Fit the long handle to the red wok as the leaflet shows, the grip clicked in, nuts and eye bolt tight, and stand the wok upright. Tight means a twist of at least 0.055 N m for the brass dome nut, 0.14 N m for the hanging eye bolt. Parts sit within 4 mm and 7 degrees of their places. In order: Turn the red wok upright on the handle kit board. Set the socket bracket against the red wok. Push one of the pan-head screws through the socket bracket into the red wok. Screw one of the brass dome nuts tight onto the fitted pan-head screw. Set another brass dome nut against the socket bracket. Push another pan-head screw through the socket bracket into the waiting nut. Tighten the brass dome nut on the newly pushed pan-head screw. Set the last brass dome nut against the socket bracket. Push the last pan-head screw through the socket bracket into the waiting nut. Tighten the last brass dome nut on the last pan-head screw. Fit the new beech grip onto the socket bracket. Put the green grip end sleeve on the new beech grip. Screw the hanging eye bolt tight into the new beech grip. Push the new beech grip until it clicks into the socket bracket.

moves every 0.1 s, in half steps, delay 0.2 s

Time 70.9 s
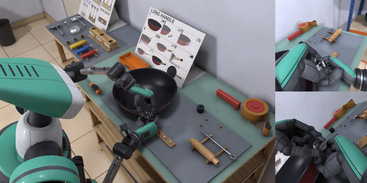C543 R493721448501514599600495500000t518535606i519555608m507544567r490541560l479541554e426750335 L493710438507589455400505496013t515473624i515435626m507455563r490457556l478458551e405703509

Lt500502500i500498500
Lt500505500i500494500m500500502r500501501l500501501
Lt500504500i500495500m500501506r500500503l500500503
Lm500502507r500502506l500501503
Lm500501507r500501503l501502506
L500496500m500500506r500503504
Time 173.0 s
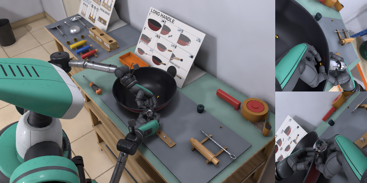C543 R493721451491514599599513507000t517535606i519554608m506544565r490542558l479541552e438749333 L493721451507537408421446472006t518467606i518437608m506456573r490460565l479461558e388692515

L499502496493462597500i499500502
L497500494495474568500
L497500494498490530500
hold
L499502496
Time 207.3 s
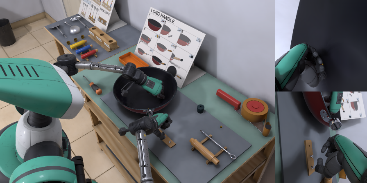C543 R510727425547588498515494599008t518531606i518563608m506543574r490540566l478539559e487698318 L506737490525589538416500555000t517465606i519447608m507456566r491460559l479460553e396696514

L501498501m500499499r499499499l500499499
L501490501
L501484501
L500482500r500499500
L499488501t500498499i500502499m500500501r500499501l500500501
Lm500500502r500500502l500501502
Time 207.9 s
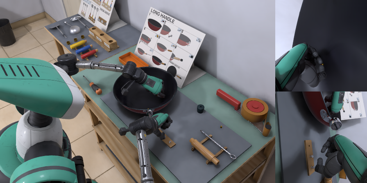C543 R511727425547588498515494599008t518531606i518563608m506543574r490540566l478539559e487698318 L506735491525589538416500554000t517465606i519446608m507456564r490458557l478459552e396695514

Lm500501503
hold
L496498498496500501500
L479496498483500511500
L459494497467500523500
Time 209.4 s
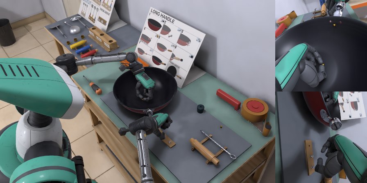C543 R510727425547588498515494599008t518531606i518563608m506543574r490540566l478539559e487698318 L487734482479592467416500555000t518465607i519447608m507456566r490459559l479460554e395695514

L500508500490500507500l500500501
hold
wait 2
L500500503
L503502506
L504504507
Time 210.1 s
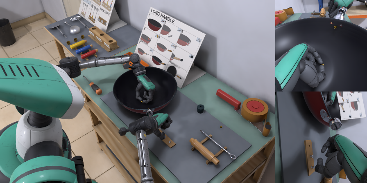C543 R510727425547588498515494599008t518531606i518563608m506543574r490540566l478539559e487698318 L486736480471585455416500554000t517465607i519447608m507456567r490459560l478460555e398699513

L504504507
L504504507
L504504504
L503504503
hold
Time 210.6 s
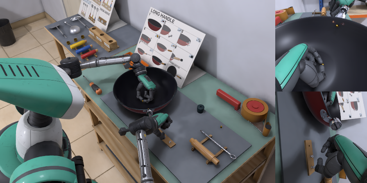C543 R510727425547588498515494599008t518531606i518563608m506543574r490540566l478539559e487698318 L487737482471585456416500554000t517465606i519446608m507456567r490459560l478460555e399699512

hold
hold
Lt500499499i500502499
Lt501500500i500501500
Lt500501500i500499500
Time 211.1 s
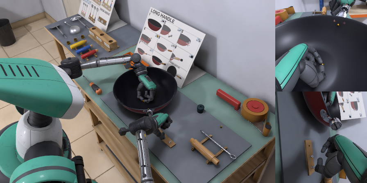C543 R510727425547588498515494599008t518531606i518563608m506543574r490540566l478539559e487698318 L488738482471585456416500554000t517465606i519447608m507456567r490459560l478460555e400699512

Lt500502500i500498500
Lt500503500i500497500
Lt500506501i499491500m500500502r500500502l500500502
Lt500503500m500501505r500502503
Lt500501500m499501505r500502503
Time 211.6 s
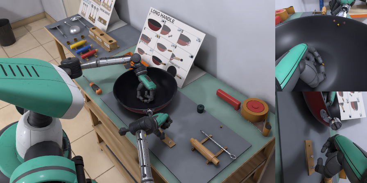C543 R510727425547588498515494599008t518531606i518563608m506543574r490540566l478539559e487698318 L488738482471585456416500554002t518467606i519445608m507456567r490459560l478460555e400699512

Lm499500504r500501503l500500502
Lt500499500
Lm500500502r500500502
Ll501500501
L499496499506500497500r500500501e493488504
L499494499516500491500
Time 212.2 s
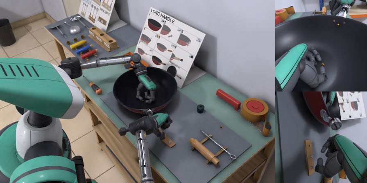C543 R510727425547588498515494599008t518531606i518563608m506543574r490540566l478539559e487698318 L488738482471585456416500554008t518470606i518437608m506456573r490460565l478460558e400699512

L499492499525500482500l500501501
L496492496529500481500
L496494496530500480500
L497498497532500478500
L499500496530500480500
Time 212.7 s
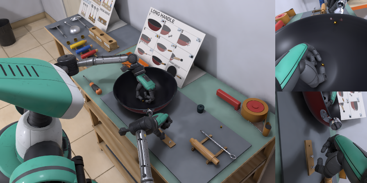C543 R510727425547588498515495599008t518531606i518563608m506543574r490540566l478539559e487698318 L488737482480593470416500555008t518470606i518437608m506457574r490460566l478461559e395696514

L499502496529500481500
L497504497523500484500
L497506497517500489500
L499504499509500495500
L500502500503500497500
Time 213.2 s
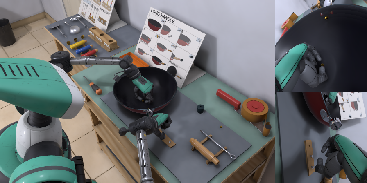C543 R510727425547588498515494599008t518531606i518563608m506543574r490540566l478539559e487698318 L488737483497600496416500555008t518470606i518437608m506457574r490460566l478461560e388692515

L500500500
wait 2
L497500500t500495500i500505500
L494500500
L496500501i501505500
Lt500498500i501505500
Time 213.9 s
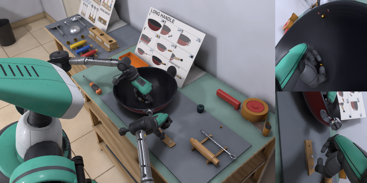C543 R510727425547588498515494599008t518531606i518563608m506543574r490540566l478539559e487698318 L488738483500600500416500555006t518469606i518438608m506457574r490460566l478461560e387691515

Li501505500
Lt500499500i500505500
Lt500501499i500501499
Lt500498498i500502498m500500497r500499498l501500498
Lr500500497
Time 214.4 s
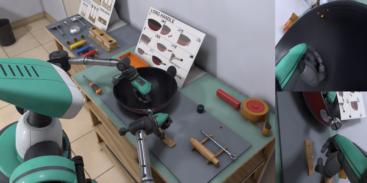C543 R510727425547588498515494599008t518531606i518563608m506543574r490540566l478539559e487698318 L487738483500600500416500555000t517465607i519445608m506457574r490460566l478461560e386691516

Lt501496498i501503498m500500497r500500497l501500497
Li501503499m500500497r500500497
Lm500500497r500500497l500500498
Lm500500497r500500497l500500498
Li500504498m500500497r500500497l500499498
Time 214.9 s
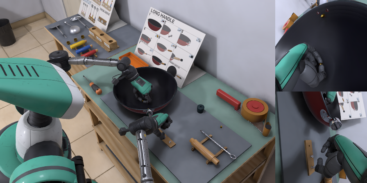C543 R510727425547588498515494599008t518531606i518563608m506543574r490540566l478539559e487698318 L487738483500600500416500555000t518465605i519445607m506457571r490460563l479461557e386691516

hold
L499492499m500500497r500499498l500499498
L499484499
L500472500
L500468500m500499499r499499499l500499499
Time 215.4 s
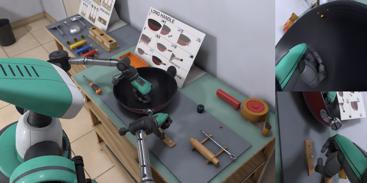C543 R510727425547588498515494599008t518531606i518563608m506543574r490540566l478539559e487698318 L487737483500600500416500555000t518464605i519445608m506456566r490460559l479460553e386690516

L500478500
hold
L500498500
hold
hold
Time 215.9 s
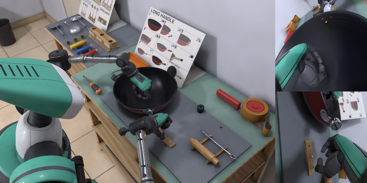C543 R510727425547588498515494599008t518531606i518563608m506543574r490540566l478539559e487698318 L487732483500600500416500555000t518464605i519445608m506456564r490459557l478459552e387690516

hold
R500520500
R500538500
R499540499
R499528499
R497514500
R500504500
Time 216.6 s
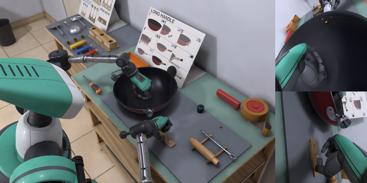C543 R510733425547588498515495599008t518531606i518563608m506543574r490540566l478539559e486701318 L487732483500600500416500555000t518464605i519445608m506456564r490459557l478459552e387690516

hold
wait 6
R503500500500502500500t500504500i501495500 Lt500497500i501504498r500499500
R504500499
Ri501495500
Rt500502500i500495500
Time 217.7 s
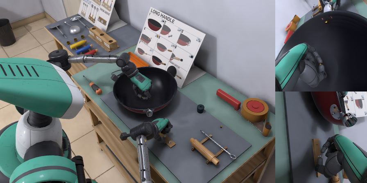C543 R511735425547588497516495599005t518533606i518561608m506543574r490540566l478539559e486701318 L487732483500600500416500555000t518465606i519446608m506456564r490458557l478459552e387690516

Rt500502500i500495500
Rt500502500i501495500
Rt500502500i501495499
Rt500500499i500498498
Rt500502498i500496497m500500497r500500498l501501498
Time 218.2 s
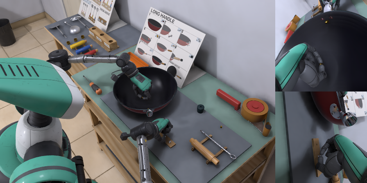C543 R511735425547588497516494599000t517536607i519555609m506543574r490540566l478539559e486701318 L487732483500600500416500555000t518465606i519446608m506456564r490458557l478459552e387690516

Rt501503497r500500497
Rt501505498i501496498m500500497l501501497
Rt501503499i501497499m500500497r500500497
Ri500498499m500500497r500500497l500500498
Rm500500497r500501498
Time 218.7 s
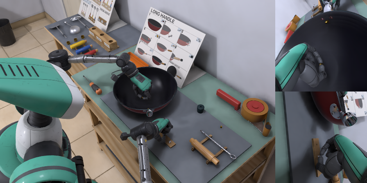C543 R511735425547588497516495599000t518535606i519554608m506544571r490540563l479540556e486701318 L487732483500600500416500555000t518465606i519445608m506456564r490458557l478459552e387690516

hold
R500496500
R500490503
R500480503
R499474501500502503500
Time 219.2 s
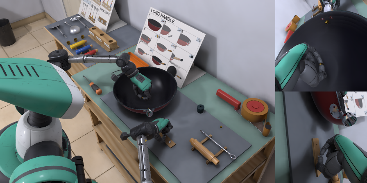C543 R511734425547588497516495599000t518535606i519554608m507544568r490541561l479540555e486701318 L487732483500600500416500555000t518465606i519446608m506456564r490458557l478459552e387690516

R494468500511508514500
R490464501525516526500
R486472502534522536500e489508477
R484484504540526542500e485518473
R484492504544528547500e478528471
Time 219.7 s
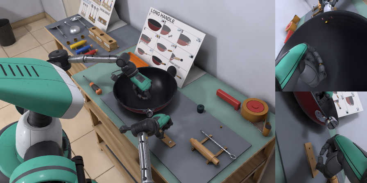C543 R509727426535594505525486596000t518535606i519554608m507544568r490541561l479540555e486700317 L487732483500600500416500555000t518465606i519445608m506456564r490458557l478459552e387690516

R484494504542530548500
R483492505544528547500
R483496505544528547500
R481496504544530547500
R481496504544530547500
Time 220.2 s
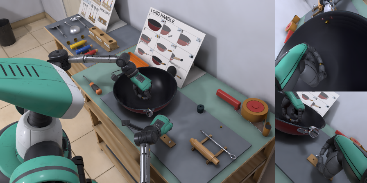C543 R503725428500592538558469575000t518535606i519554608m507544568r490541561l479540555e480708310 L487732483500600500416500555000t518465606i519445608m506456564r490458557l478459552e387690516

R480498505544528547500
R479498506544528547500t500503498i501497499
R479498506544528547500t500504498r499501499l500501499
R479500506544530547500i501496498m500501499r499501498
R476500506544530547500t500505498m500501498l500501498e423572512
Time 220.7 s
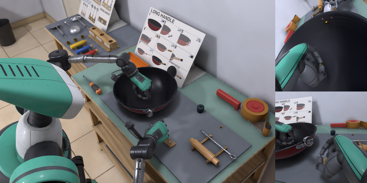C543 R497723431480564574587477543000t518535606i519554608m507544568r490541560l479540555e469721305 L487732483500600500416500555000t518465606i519445608m506456564r490458557l478459552e387690516

R474500508544528547500r500501498e410574524
R476500509544528547500m500500498e394576539
R477500511541528547500e384570552
R480500519536524538500e396556562
R484500529526518528500
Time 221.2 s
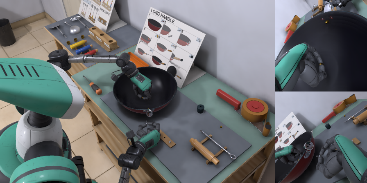C543 R491721434485521597599507514000t517535606i519554608m507545565r490542558l478541553e447739310 L487732483500600500416500555000t518465606i519445608m506456564r490458557l478459552e387690516

R493502542514510515500
R500500547505504506500
R499498531
hold
hold
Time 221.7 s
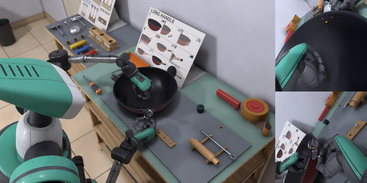C543 R489721443494502600597523506000t517535606i519554608m507544565r490543558l478541553e430749326 L487732483500600500416500555000t518465606i519445608m506456564r490458557l478459552e387690516

R500500500
R500500503
R502500511
R502502517
R500502514
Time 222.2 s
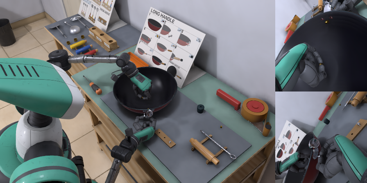C543 R489720444494503600597522505000t517535606i519554608m507544565r490543558l478541553e429750328 L487732483500600500416500555000t518465606i519446608m506456564r490458557l478459552e387690516

hold
R500498500
hold
Rt502505498l500500499
hold
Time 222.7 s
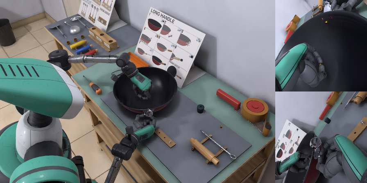C543 R490721447494503600597522505000t517535606i519554608m507544565r490543558l478541553e430750330 L487732483500600500416500555000t518465606i519446608m506456564r490458557l478459552e387690516

R500498500
R500498503
hold
R500498503e508498500
R500498503e514496495
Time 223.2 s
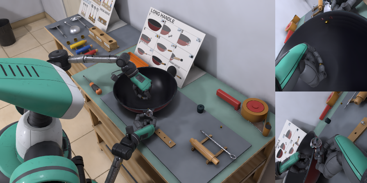C543 R490720447494503600597522505000t518535607i519554608m507544565r490543558l478541552e430750331 L487732483500600500416500555000t518465606i519446608m506456564r490458557l478459552e387690516

R500498503e517496495
R501496504e514496498
Re508498500
R498498504
hold
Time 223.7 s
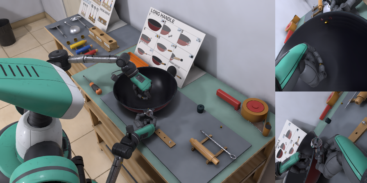C543 R490720447494503600597522505000t518535607i519554608m507544565r490543558l478541552e433749330 L487732483500600500416500555000t518465606i519445608m506456564r490458557l478459552e387690516

hold
R500498503t500504498i500496498
R498496504
hold
R500498503
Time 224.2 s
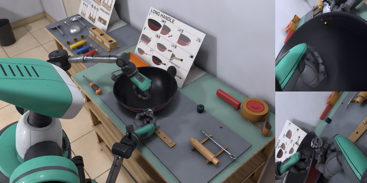C543 R490720448494503600597522505000t518535607i519554608m507544565r490543558l478541552e433749330 L487732483500600500416500555000t518465606i519446608m506456564r490458557l478459552e387690516

hold
hold
Rt501503498i501497499m500500501r500499501l501500501
Rm500500502l501499502
R499500499r500499502
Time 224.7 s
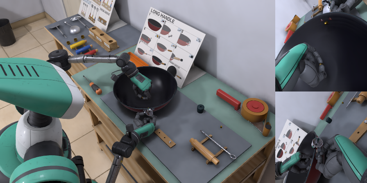C543 R490720448494503600597522506000t518535607i519554608m507544565r490543558l478541552e433749331 L487732483500600500416500555000t518465606i519445608m506456564r490458557l478459552e387690516

R497500497i500497498m500500502
hold
hold
R499500501
hold
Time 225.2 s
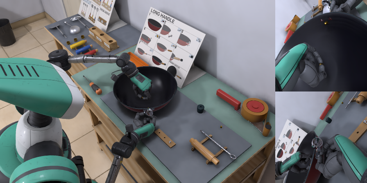C543 R490720448494503600597522505000t519535606i519554609m507544567r490541560l479540554e433749330 L487732483500600500416500555000t518465606i519445608m506456564r490458557l478459552e387690516

hold
hold
hold
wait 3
Rt499502499m500500501r500500501l500500501
hold
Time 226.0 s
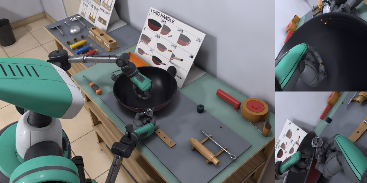C543 R489720448494503600597522505000t519535606i519554609m507544567r490541560l479540554e433749330 L487732483500600500416500555000t518465606i519446608m506456564r490458557l478459552e387690516

hold
R500498500
hold
hold
R501498501
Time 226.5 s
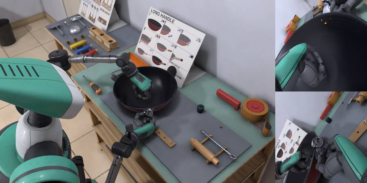C543 R489720448494503600597522505000t518535606i519554609m507544568r490541561l478540555e433749330 L487732483500600500416500555000t518465606i519446608m506456564r490458557l478459552e387690516

R500498503
R500498503
hold
hold
R499498501
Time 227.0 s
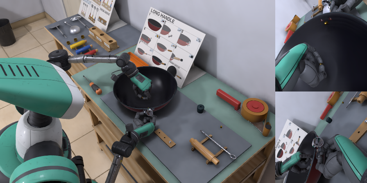C543 R490720449494503600597522505000t518535606i519554609m507544568r490541561l478540555e433749331 L487732483500600500416500555000t518465606i519445608m506456564r490458557l478459552e387690516

R500498503
R500498503
R500498503
R501498504e511498500
R500498506e517496498
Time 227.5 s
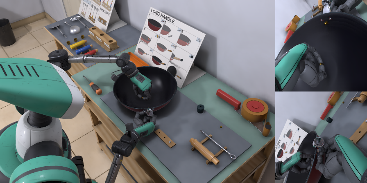C543 R490719449494503600597522505000t518535606i519554608m507544568r490541561l478540555e433749332 L487732483500600500416500555000t518465606i519445608m506456564r490458557l478459552e387690516

R500498503e516496496
R500498503e513496496
Re510498499
hold
hold
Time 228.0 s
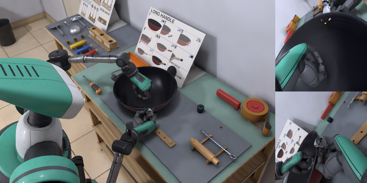C543 R490719451494503600597522505000t518535606i519554608m507544568r490541561l478540555e436749331 L487732483500600500416500555000t518465606i519445608m506456564r490458557l478459552e387690516

hold
L502492493498478516500
L505486487496454531500
L509484486496446537500
L509484486497446538500e557504493
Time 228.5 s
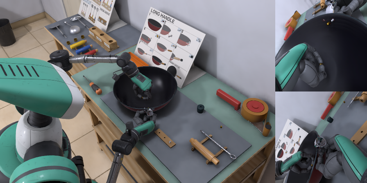C543 R490719451494503600597522505000t518535606i519554608m507544568r490541561l478540555e437749331 L487731482493600498411494545000t518465606i519446608m506456564r490458557l478459552e388690516

L507484487497446538500
L506484486496446537500
L506486486496446537500
L505486487496446537500
L505486487496446537500
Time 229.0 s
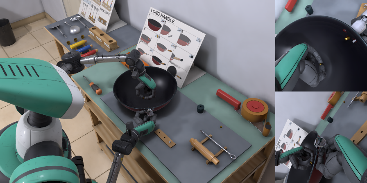C543 R490719451494503600597522505000t518535606i519554608m507544568r490541561l478540555e437748331 L488727478463592483407463499000t518465606i519446608m506456564r490458557l478459552e403692513

L505486487496446537500
L503486489497446538500
L503488489496446539500e540482484
L502488487495446538500e534464490
L500486489496446537500e526456492
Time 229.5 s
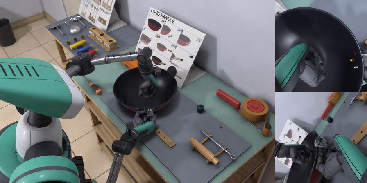C543 R490719451494503600597522505000t518535606i519554608m507544568r490541561l478540555e437749331 L489723473449575458437434460000t518465606i519446608m506456564r490458557l478459552e417692508

L500486489496448537500e523456492
L500486489496448537500e520456492
L500488489496446537500e516458493
L500486489496446537500e514468492
L498486489496446537500t499496498e509484495
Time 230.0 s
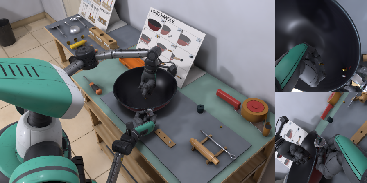C543 R490719450494503600597522505000t518535606i519554608m507544568r490541561l478540555e437749331 L489719469455556430488419443000t518465606i519446608m506456564r490458557l478459552e424681506

L496486487496446537500e503486497
L496486487496446537500e500490500
L498484486495448535500e496496501
L496490481495452532500
L495496474496460528500
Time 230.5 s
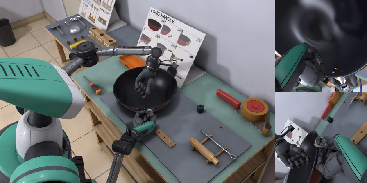C543 R490719451494503600597522505000t518535606i519554608m507544568r490541561l478540555e437749331 L489715465479542411543423454000t517464606i519445608m506455564r490458557l478459552e426675505

L496506460498476518500
L497514453498490507500
L498510466
L499504487
hold
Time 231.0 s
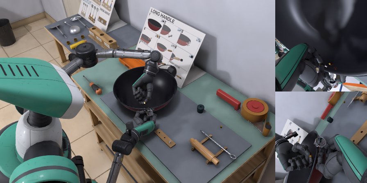C543 R490719450494503600597522505000t518535606i519554608m507544568r490541561l478540555e437748331 L489716456495538407565431469000t517464606i519445608m506455564r490458557l478459552e425677506

hold
L499502496494504503500
L497506491489508502500
L499510490487510501500
L499508490489508502500
